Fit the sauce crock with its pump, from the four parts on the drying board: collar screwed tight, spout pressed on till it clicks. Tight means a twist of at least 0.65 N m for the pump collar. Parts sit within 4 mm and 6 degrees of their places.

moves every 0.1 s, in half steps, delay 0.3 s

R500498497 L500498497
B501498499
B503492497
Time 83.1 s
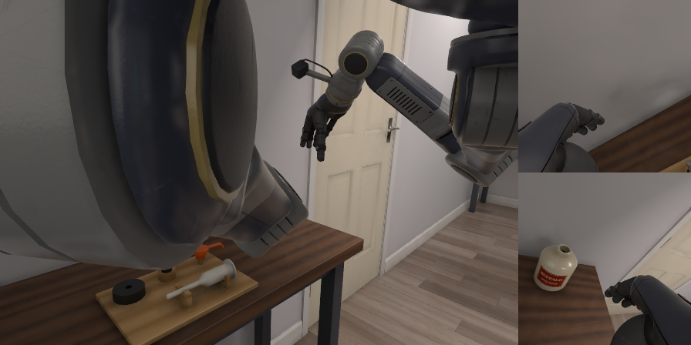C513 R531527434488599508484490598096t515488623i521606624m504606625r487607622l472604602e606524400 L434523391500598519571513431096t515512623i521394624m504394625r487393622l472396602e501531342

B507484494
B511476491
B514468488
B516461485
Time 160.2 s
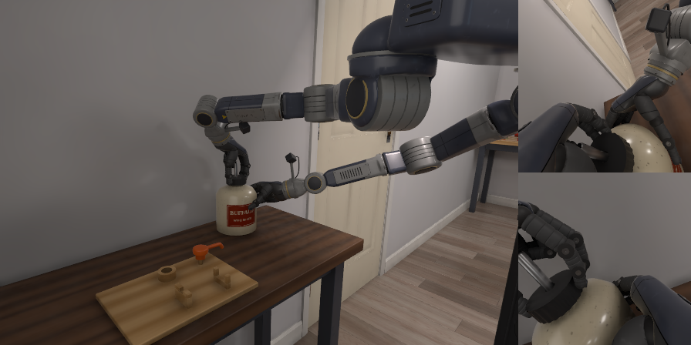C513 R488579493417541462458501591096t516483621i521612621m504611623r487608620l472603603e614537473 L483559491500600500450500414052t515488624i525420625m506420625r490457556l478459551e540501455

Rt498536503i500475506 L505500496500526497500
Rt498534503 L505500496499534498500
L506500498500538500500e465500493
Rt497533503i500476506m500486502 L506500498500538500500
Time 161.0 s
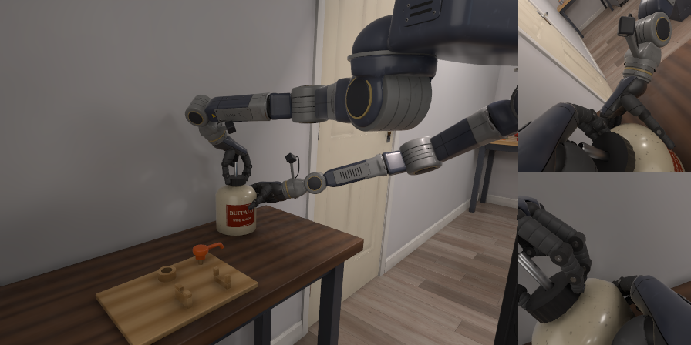C513 R488579493417541462458500591096t516483621i521612621m504611623r488608620l472603603e614537473 L482559491499600500424500435052t520488624i523420625m505422625r490457556l478459551e532502454

L506500492499538498500t490457487i499524495m502519494
L506500492499532498500
Rt495531504m501488503r500494502 L506500492499524498500t485457486m504518494
Lt484457486
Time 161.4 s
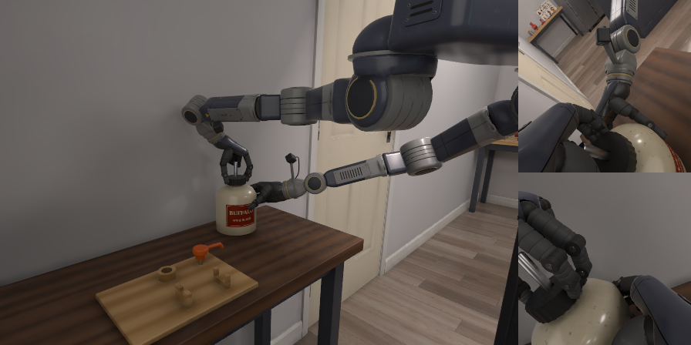C513 R488579493417541462459500591096t517482621i521612621m504611623r488608620l472603603e614538473 L483559492499600501409500458050t527488624i523421625m502424625r490457556l478459551e525503451

Lt483456486i500522495
Rt493530504i500479505m500489502r501494502
Rt493528504i500481505 Lt487459488i500520496m502518494
Rt494518503i500486504m500493501r500496501 L505500496499508498500t494482498i500509499m501508498
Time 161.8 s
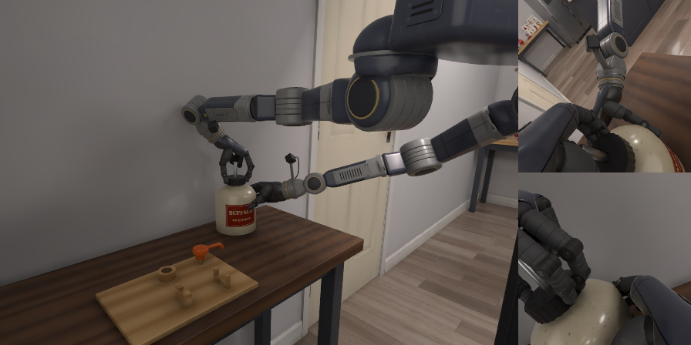C513 R488579493417541463459500591096t517482621i522611621m504610623r488606621l472603603e614538472 L483559491500600501406500467050t526488624i522422625m503423625r490457556l478459551e522504450

Rt497510501i500491503m500496501 L507500496499510498500t504499500i499499500m499500500
Rt498506500i500493502m500497500r500499500 Lt504501500i499497500m500499500
Rt499503499i500494502 Lt503501499i499495500m500497500
Rt500501499i499495502m500497500 Lt502501499i500495500m500496500
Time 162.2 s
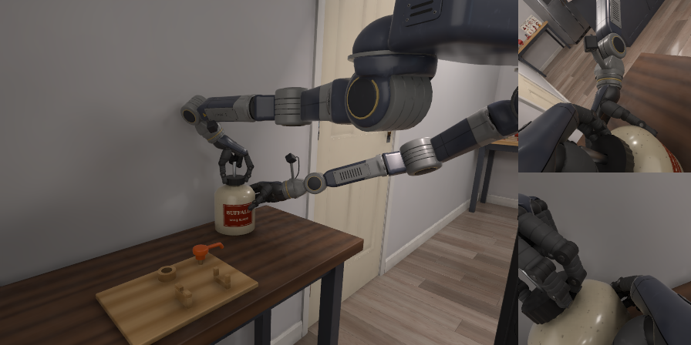C513 R488579494417541463459500591096t513484621i522609622m505608624r488604622l472603603e614538473 L482559491500600500405500468052t523490625i523423625m503423625r490457556l478459551e521503450

Rt501500500m499498501r500499500 Lt497507499i500491500m501491500r500501502l500501502
Rt502500500m499499501 L503496497500502500500t492509500i501491500m502490500r500502506l500502505
Ri500496501r500501500 Lt491505501i501494500r500501504l500501504
Rt502501500m500499500 L503498497500498500500t494500501m502496500r500503504
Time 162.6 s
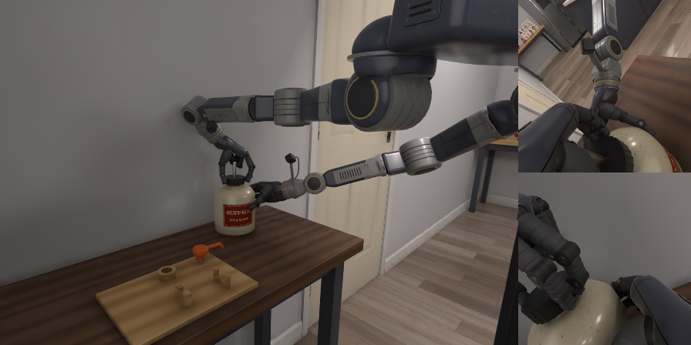C513 R488579494417541463459500591096t513483620i521610622m505608623r488604622l472603603e614537473 L483560491500600500404500471059t526493624i522417625m503419625r490457556l478459551e521504450

Rt502500500i500497501 L503498497t497497500r500502504l501501503
Rm500499500r500499500 L503486497500488500500
Rt502500500 L503470497501478502500t499499500l501501503
Rm500499500 L503458497501470502500r500499502e526472512
